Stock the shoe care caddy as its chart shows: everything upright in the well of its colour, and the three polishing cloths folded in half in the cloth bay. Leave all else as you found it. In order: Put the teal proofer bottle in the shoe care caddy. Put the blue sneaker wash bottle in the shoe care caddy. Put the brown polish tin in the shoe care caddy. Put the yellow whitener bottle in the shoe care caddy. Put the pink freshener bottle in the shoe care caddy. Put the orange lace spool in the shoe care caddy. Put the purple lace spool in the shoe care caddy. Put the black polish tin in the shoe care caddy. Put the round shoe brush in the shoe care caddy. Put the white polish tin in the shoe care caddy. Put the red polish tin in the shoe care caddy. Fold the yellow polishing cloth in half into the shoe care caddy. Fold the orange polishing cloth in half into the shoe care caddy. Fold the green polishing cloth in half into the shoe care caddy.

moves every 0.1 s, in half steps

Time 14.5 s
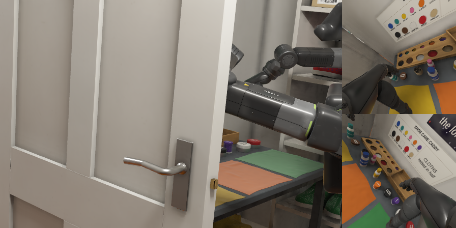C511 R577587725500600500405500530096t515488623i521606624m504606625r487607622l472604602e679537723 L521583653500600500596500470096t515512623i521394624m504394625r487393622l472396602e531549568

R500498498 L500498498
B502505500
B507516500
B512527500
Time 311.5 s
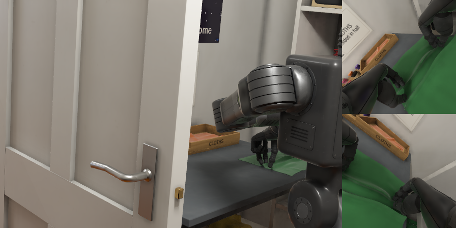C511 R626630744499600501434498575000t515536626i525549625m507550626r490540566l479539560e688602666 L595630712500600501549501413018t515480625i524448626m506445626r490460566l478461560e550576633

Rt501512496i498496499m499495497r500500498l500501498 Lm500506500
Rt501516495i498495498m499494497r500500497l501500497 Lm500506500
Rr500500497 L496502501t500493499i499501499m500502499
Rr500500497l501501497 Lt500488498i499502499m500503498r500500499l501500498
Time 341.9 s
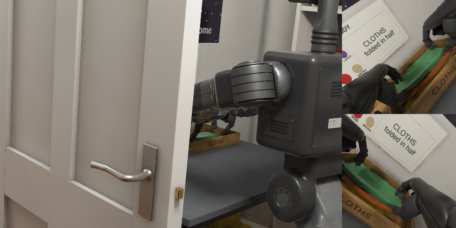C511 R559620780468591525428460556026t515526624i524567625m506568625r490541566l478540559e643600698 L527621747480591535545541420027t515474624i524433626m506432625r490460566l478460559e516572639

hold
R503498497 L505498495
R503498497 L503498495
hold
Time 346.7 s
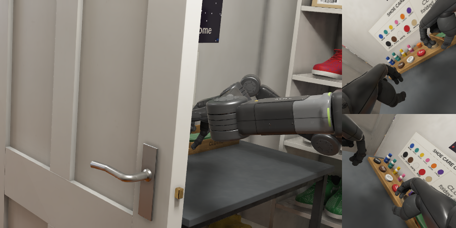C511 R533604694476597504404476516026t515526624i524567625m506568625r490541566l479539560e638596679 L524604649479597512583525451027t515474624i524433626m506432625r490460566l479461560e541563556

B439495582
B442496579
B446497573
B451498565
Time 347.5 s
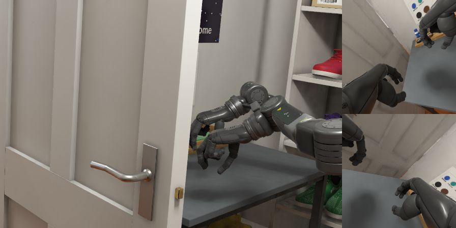C511 R533604639476597495405476482026t515526624i524567625m506568625r490541566l479539560e635596660 L539604593476597504595525483027t515474624i524433626m506432625r490460566l479461560e590563510

B488500517
hold
hold
hold
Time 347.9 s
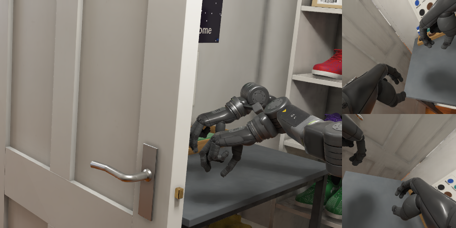C511 R533604636477597495405476480026t515526624i524567625m506568625r490541566l479539560e635596658 L540604590476597504596524484027t515474624i524433626m506432625r490460566l479461560e595563507

hold
hold
Rt500499500i500501500m500501500 L506492491504498501500t500501500i500498500m500499500
Rt500493500i500507500m500506500 L504488482506498501500t500507500i500492500m500493500
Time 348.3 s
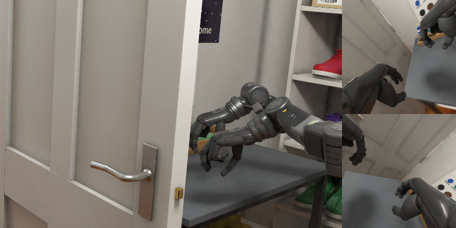C511 R533604636476597495405476480027t515526624i524568625m506568625r490541566l479539560e635596659 L540604590476597505596525485028t515475624i524432626m506432625r490460566l479461560e595563507

Rt500488500i500512500m500512500 L504482472512496503500t500513500i500487500m500487500
Rt500483500i500516500m500516500 L507474463516494504500t500517500i500483500m500483500
Rt500482500i500518500m500518500 L511466453521492505500t500518500i500482500m500482500
Rt500481500i500518500m500518500 L514460442525490506500t500518500i500482500m500482500
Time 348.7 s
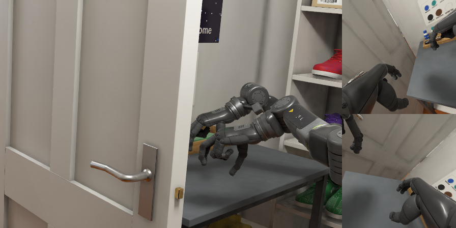C511 R533604636477597495405476480065t515507625i524587626m506587625r490541566l479539560e635596659 L541598583472595515595529492067t515493624i524412626m507412625r490460566l479461560e595564498

Rt500483500i500518500m500518500 L513454433527490506500t500518500i500486500m500482500e511506416
Rt500483498i500515499m500516500 L515452427531488507500t500516499i500488499m500485500e516506413
L513448425533488508500m500490500e523506411
Ri500504499 L516450424533488508500i500494499e528512414
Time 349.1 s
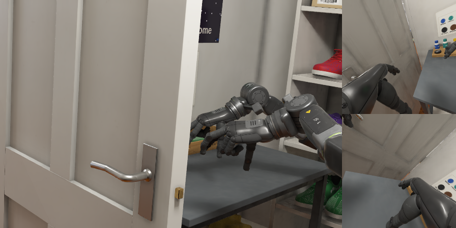C511 R533604636477597495405476480096t515489623i524604625m506605625r490541566l479539560e635596659 L543589570466589532594534506096t515511623i524397625m507394625r490460566l479461560e598566481

Rm500502500 L514448423533488508500e534512416
L516450424534488506500e538512418
L516448424534488506500e541508423
L516450424533486508500e542506426
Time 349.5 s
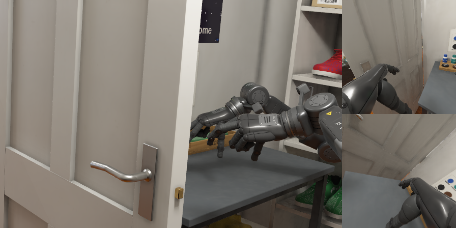C511 R533604636477597495405476480096t515487623i524606624m506606625r490541566l479539560e635596659 L546579556459578547591535522096t515512623i524394624m507394625r490460566l479461560e605568465

L516450424535486508500
L515450426535488508500
L515450426533488508500
L513450425533488508500
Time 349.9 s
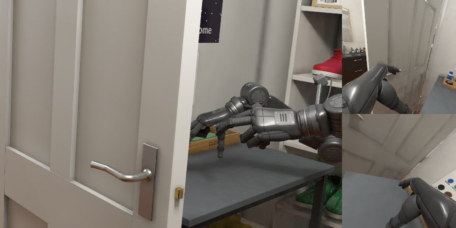C511 R533604636477597495405476480096t515487623i524606624m506606625r490541566l479539560e635596659 L548569542451563560587532538096t515512623i524394624m507394625r490460566l479461560e614569451

L508454424533488508500e554494443
L503456425535486508500
L497458423533488508500
L494458421533488508500
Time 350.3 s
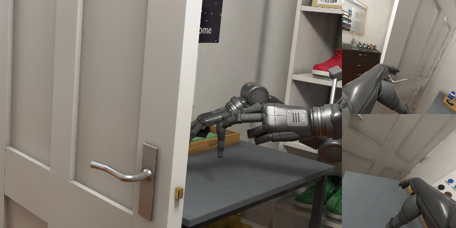C511 R533604636477597495405476480096t515487623i524606624m506606625r490541566l479539560e635596659 L547560527443546568582526551096t515512623i524394624m507394625r490460566l479461560e625569440

L487458417533488508500
L481460415533488508500e552486463
L474464416531488507500e547486468
L470466417531488507500e541488475
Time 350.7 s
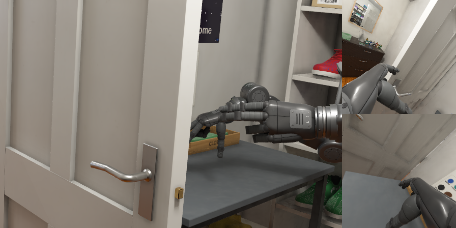C511 R533604635477597495405476480096t515487623i524606624m506606625r490541566l479539560e635596659 L543552511435528571576517563096t515512623i524394624m507394625r490460566l479461560e636566432

L468468419531488507500e533494481
L468468419531486507500e528494484
L471472423529488507500
L473470432525490508500
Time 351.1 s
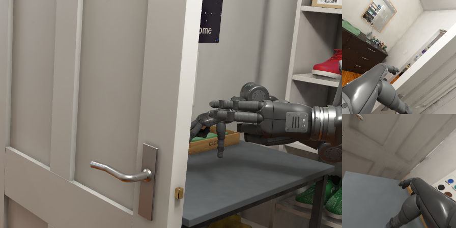C511 R533604635477597495405476480096t515487623i524606624m506606625r490541566l479539560e635596659 L536546495429510569570507571096t515512623i524394624m507394625r490460566l479461560e641565429

L478476444521492505500
L482480455518492504500
L489486469514494503500
L493488478510496502500
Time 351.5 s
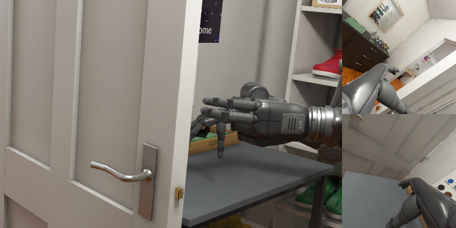C511 R533604635477597495405476480096t515487623i524606624m506606625r490541566l479539560e635596659 L532542487426501567567501574096t515512623i524394624m507394625r490460566l479461560e643565428

L498492489
hold
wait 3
R501498502 L501498504
hold
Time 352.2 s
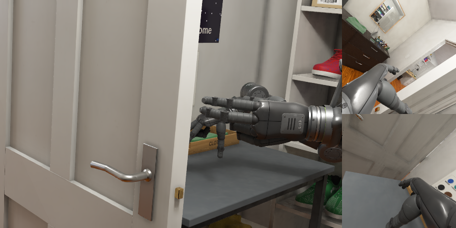C511 R533604636477597495405476480096t515487623i524606624m506606625r490541566l479539560e635596659 L531542486425500567567500575096t515512623i524394624m507394625r490460566l479461560e643566428

L503498505
R501498502
hold
hold
L502498500
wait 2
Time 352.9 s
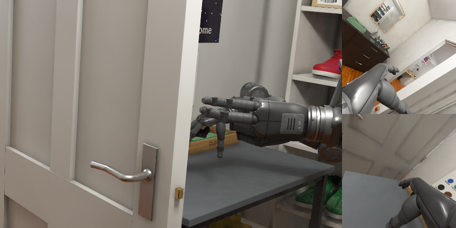C511 R533604636477597495405476480096t515487623i524606624m506606625r490541566l479539560e635596659 L532542486425500567567500575096t515512623i524394624m507394625r490460566l479461560e643566429

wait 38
L497496505t500495501i500501500m500501500
L491496510t500491501i500506501m500507500
L482498516t500491501i500511501m500512500
L475498519t500493501i500507501m500512500
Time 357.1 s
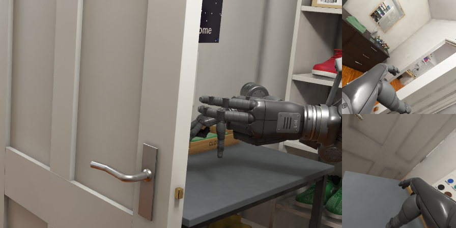C511 R533604636477597495405476480096t515487623i524606624m506606625r490541566l479539560e635596659 L530542488425500566566500575089t515504624i524401625m507400625r490460566l479461560e640567430

L467498527500502502500t500494500i500505500m500505500
L462496532i500504500m500504500
L456496537500502500500t500496500i500502500m500501500l500500499
L454496537500502500500t500499500m500502500l500499500
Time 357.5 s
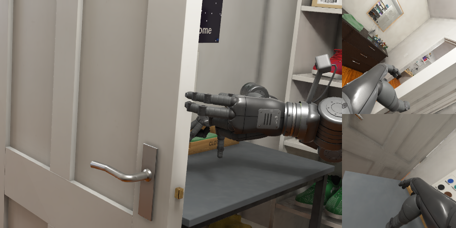C511 R533604636477597495405476480096t515487623i524606624m506606625r490541566l479539560e635596659 L522542494426500567567500574076t515498624i524407626m507407625r490460566l479461560e632571436

R502498500 L454498537i500501500l500499500
L457498535500502500500l500500501
L462498530500502500500
L470496524
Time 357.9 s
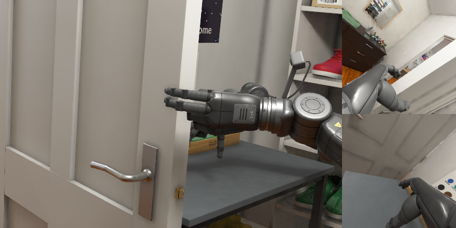C511 R533604636477597495405476480096t515487623i524606624m506606625r490541566l479539560e635596659 L513542501427500569569500573075t515498624i524408626m507408625r490460566l478461560e623573444

L479498518
L487496513
L494498507
L499498504
